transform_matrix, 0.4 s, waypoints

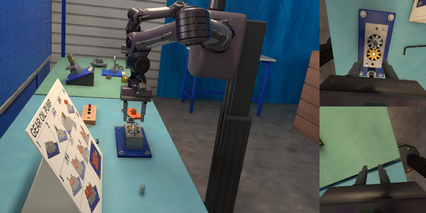R 422 -375 1004, 0 0 -100, -99 15 0, 29. L 350 267 936, 0 0 -100, 98 17 0, 54. Base. Camera 303 1373 1343, -4 -95 -30, -99 1 11
right matrix: -0.151 -0.989 0.002 0.422 -0.989 0.151 -0.002 -0.375 0.002 -0.002 -1.000 1.004; gripper: 0.029
left matrix: -0.175 0.985 0.002 0.350 0.985 0.175 0.000 0.267 0.000 0.002 -1.000 0.936; gripper: 0.054
base: 0.000 0.000 0.000

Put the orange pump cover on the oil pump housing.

right matrix: -0.151 -0.989 0.002 0.423 -0.989 0.151 -0.002 -0.376 0.002 -0.002 -1.000 1.003
left matrix: -0.323 0.946 0.003 0.363 0.946 0.323 0.000 0.105 -0.001 0.003 -1.000 0.938; gripper: 0.078
